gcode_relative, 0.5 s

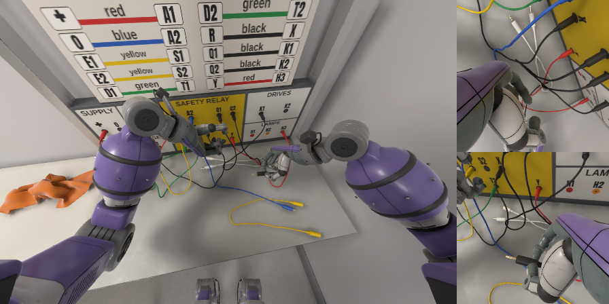R 364 -108 956, -40 53 -75, 91 17 -38, 1, tips 18 35 107, 19 56 109, 7 45 62, -10 43 55. L 445 1 1039, 28 -95 -14, 1 -15 99, 12, tips 18 -28 107, 17 -66 108, 6 -43 74, -10 -41 66. Base. Head 0 52. Camera 137 0 1362, 62 0 -79, 0 -100 0

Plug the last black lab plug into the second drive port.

T1 G91 G1 X60.2 Y-47.7 Z13.7 A-3.0 B7.9 C-30.0 S0.0
T1 M100 (thumb) -0.1 0.9 -1.0
T1 M100 (index) 0.0 0.0 -1.0
T2 G91 G1 X0.0 Y0.0 Z0.0 A0.0 B0.0 C0.0 S12.1
